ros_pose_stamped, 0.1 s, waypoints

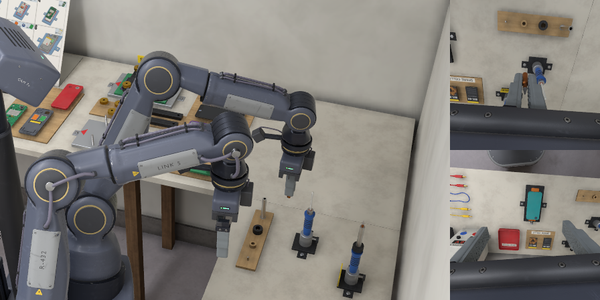R 375 49 1163, 0 0 -100, 0 100 0, 110. L 497 352 1015, 0 -1 -100, 15 99 -1, 8. Base. Camera 452 -968 2181, -7 78 -63, 99 12 4
right_pose: {position: {x: 0.3748, y: 0.0492, z: 1.1629}, orientation: {x: 0.000, y: 1.000, z: -0.001, w: 0.000}}
right_gripper: {position: 0.1100}
left_pose: {position: {x: 0.4967, y: 0.3521, z: 1.0149}, orientation: {x: -0.076, y: -0.997, z: 0.003, w: 0.001}}
left_gripper: {position: 0.0080}
base: {forward: 0.0000, left: 0.0000, turn_left: 0.000}

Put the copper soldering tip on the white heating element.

right_pose: {position: {x: 0.3747, y: 0.0491, z: 1.1630}, orientation: {x: 0.000, y: 1.000, z: 0.000, w: 0.000}}
left_pose: {position: {x: 0.5344, y: 0.3752, z: 1.0260}, orientation: {x: -0.075, y: -0.997, z: 0.000, w: 0.000}}
left_gripper: {position: 0.0000}
base: {forward: -0.0004, left: 0.0000, turn_left: 0.000}
